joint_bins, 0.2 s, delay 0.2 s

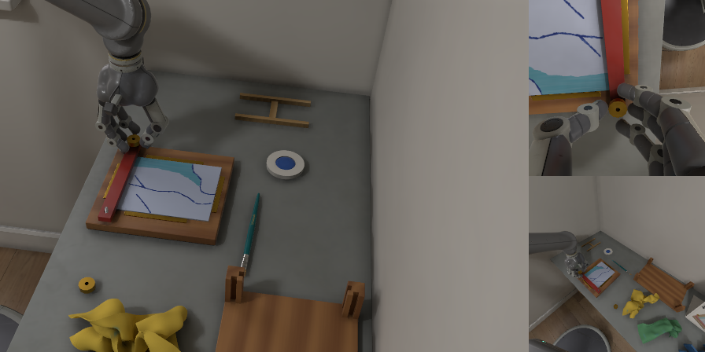R joints -63 41 -65 106 22 73 172, 560 132 63, 0 0 -100, -86 52 0, 28, tips 0 -25 176, 30 9 176, 0 26 178, -30 10 176. Torso joints 630. Base. Camera 474 -864 905, 26 67 -69, 95 -30 6

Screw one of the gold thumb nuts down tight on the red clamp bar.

128 128 128 128 128 128 128 66 128 129 128 128 130 128 128 125 128 128 129 128 128 128 128 128
